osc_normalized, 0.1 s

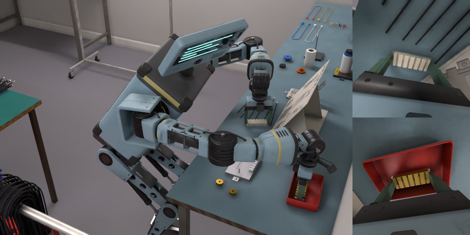R 687 -198 25, -1 0 -100, -3 -100 0, 87. L 441 182 20, 2 -1 -100, 93 36 1, 95. Base. Camera 673 -1390 1091, -31 77 -56, 93 36 -2

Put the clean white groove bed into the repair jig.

[0.000, 0.000, 0.000, 0.000, 0.000, 0.000, -0.41, -0.002, 0.000, -0.001, 0.000, 0.000, 0.000, -0.40, 0.000, 0.000, 0.000]
